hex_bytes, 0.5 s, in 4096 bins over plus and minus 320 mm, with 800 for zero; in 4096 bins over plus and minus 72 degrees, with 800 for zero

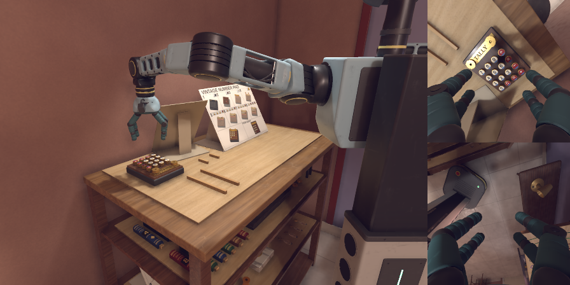R 703 200 1029, 9 99 -12, 81 0 58, 49, tips 19 -32 131, 19 32 131, -19 32 131, -19 -32 131. L -219 255 820, 0 100 4, -100 0 -6, 79, tips 18 48 131, 19 -48 131, -19 -48 131, -19 48 131. Base. Camera 418, 0 33 95, 100 0 0

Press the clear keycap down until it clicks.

80380280180080080091A8008008008008008008008008008008008008067F77F9800800800498800800800800800800800800800800800800800800800
